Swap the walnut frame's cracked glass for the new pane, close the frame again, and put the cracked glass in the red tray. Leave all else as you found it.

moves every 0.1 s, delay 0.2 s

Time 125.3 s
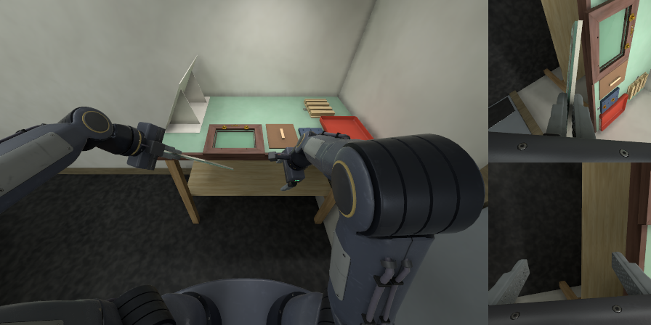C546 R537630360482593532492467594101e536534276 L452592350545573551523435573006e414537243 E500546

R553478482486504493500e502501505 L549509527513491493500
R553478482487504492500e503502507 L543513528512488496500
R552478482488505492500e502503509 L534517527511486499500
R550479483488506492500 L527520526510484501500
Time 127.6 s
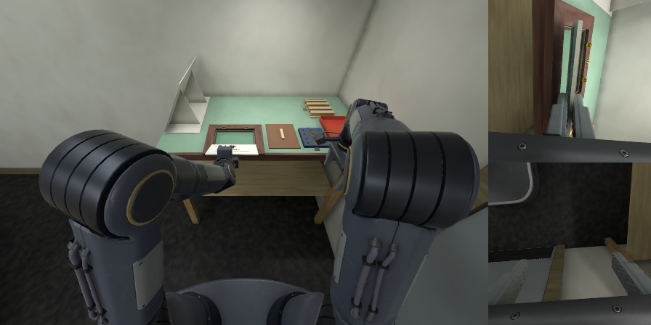C546 R574615347500600500500500600101e540534280 L483620381501544590501410544006e465535279 E500546

hold
L499500499499500500500
L499502500497499500500
L499503500497499500500
L500504500497500500500
L499503500
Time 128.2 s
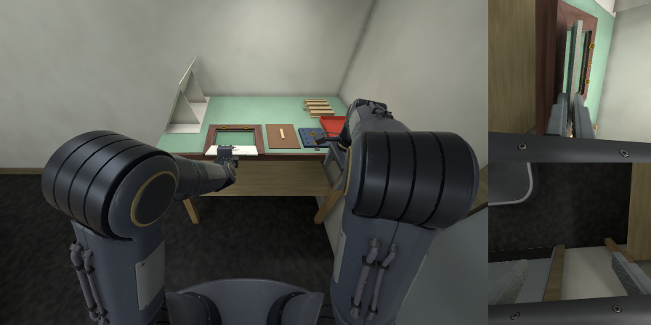C546 R573615347500600500500500600101e540534280 L483621381500547588500412547006e466535278 E500546

hold
hold
L500499499500499500500
hold
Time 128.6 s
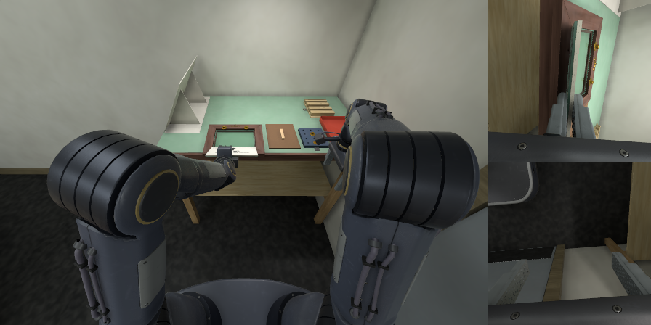C546 R573615347500600500500500600101e540534280 L483622381501549587500413549006e467536279 E500546

hold
hold
L499499499500500500510
L499499499500500500505
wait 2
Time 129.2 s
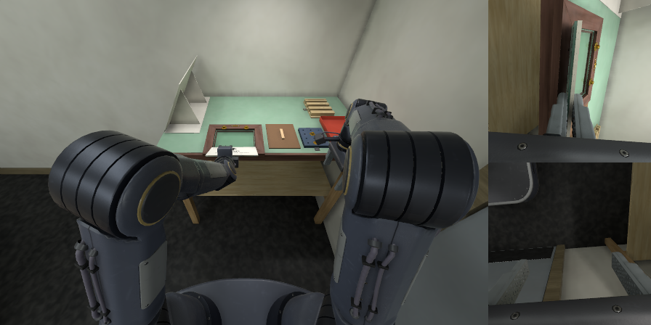C546 R573615347500600500500500600101e540534280 L483622381500549587500413549006e467536279 E500546

hold
hold
hold
hold
